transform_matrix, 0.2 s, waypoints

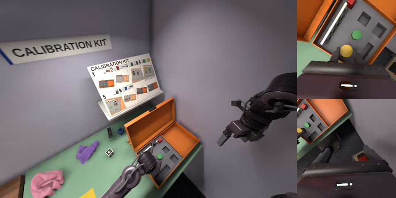R 303 -413 323, 0 0 -100, 0 -100 0, 110. L 353 -69 79, 30 -17 -94, -50 -87 0, 40. Base. Head -9 39. Camera 138 -15 740, 77 -11 -63, -15 -99 0
right matrix: 1.000 0.000 -0.003 0.303 0.000 -1.000 0.002 -0.413 -0.003 -0.002 -1.000 0.323; gripper: 0.110
left matrix: 0.815 -0.499 0.295 0.353 -0.468 -0.867 -0.172 -0.069 0.342 0.002 -0.940 0.079; gripper: 0.040
base: 0.000 0.000 0.000
head: -0.150 0.680

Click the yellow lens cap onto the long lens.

right matrix: 1.000 0.000 -0.002 0.302 0.000 -1.000 0.002 -0.413 -0.002 -0.002 -1.000 0.323
left matrix: 0.815 -0.498 0.297 0.353 -0.467 -0.867 -0.171 -0.068 0.343 0.000 -0.940 0.077; gripper: 0.030
